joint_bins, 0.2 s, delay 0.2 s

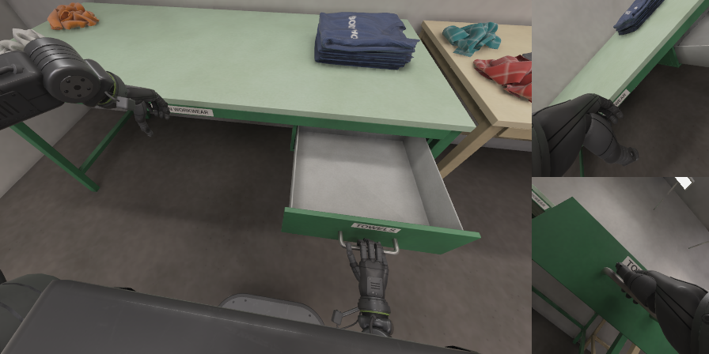R joints -21 53 -54 118 -94 -68 120, 325 -208 627, 81 0 -58, 58 1 81, 0, tips 54 80 67, 19 70 89, 4 71 94, -11 69 90, -28 79 90. L joints 127 81 -123 119 77 -57 33, 488 335 862, 1 0 -100, -99 15 -1, 51, tips 12 -8 105, 18 -71 105, 3 -71 105, -11 -71 102, -23 -73 92. Torso joints 545. Base. Head 9 54. Camera 125 12 1205, 57 9 -81, 15 -99 0

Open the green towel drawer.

124 128 130 129 126 128 128 0 128 128 128 128 128 128 128 128 128 128 128 128 128 128 128 128 128 128 128 128 128 128 161 128 128 128 128 128 128 128 128 128 128 128 128 128 128 128 128 128 128 128 128 128
